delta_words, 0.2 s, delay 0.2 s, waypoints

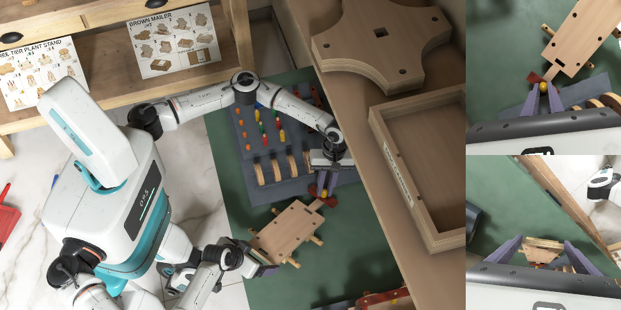R -109 1501 696, 35 86 38, -74 0 67, 110. L 99 1536 922, -16 97 -18, -99 -17 -3, 21. Base. Camera 1587, -10 81 57, 99 12 0

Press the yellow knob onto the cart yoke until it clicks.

R right 0 tipaway 0 close 10 L left 1 down 5 near 1 tipaway 1 close 11 B500500500
